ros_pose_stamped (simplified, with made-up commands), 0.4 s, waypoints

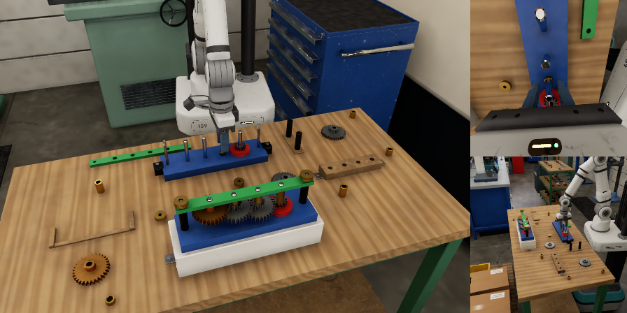R 374 11 65, 0 0 -100, -99 -16 0, 36. Base. Camera 1248 -50 724, -77 9 -63, 12 99 -1
pose: {position: {x: 0.3740, y: 0.0111, z: 0.0646}, orientation: {x: 0.763, y: -0.647, z: -0.002, w: 0.001}}
gripper: {position: 0.0356}
base: {forward: 0.0000, left: 0.0000, turn_left: 0.000}

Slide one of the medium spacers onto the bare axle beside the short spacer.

pose: {position: {x: 0.3767, y: 0.0384, z: 0.1494}, orientation: {x: 0.763, y: -0.647, z: -0.002, w: 0.001}}
base: {forward: 0.0001, left: 0.0000, turn_left: 0.000}
